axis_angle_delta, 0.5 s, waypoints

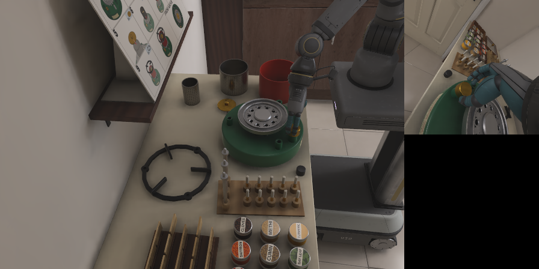R 330 322 120, 0 -1 -100, 29 96 -1, 39, tips 12 13 104, 20 65 106, 5 65 105. Base. Camera 427 1001 775, 17 -68 -71, -98 -16 -9

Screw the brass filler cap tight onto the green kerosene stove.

position: 0.0 0.0 -0.6; rotation: 0.10 -0.09 0.99 2.6; gripper: 3.8; thumb: 0.0 0.1 0.0; index: 0.0 -0.1 0.0; middle: 0.0 -0.1 0.0
base: 0.0 0.0 0.0
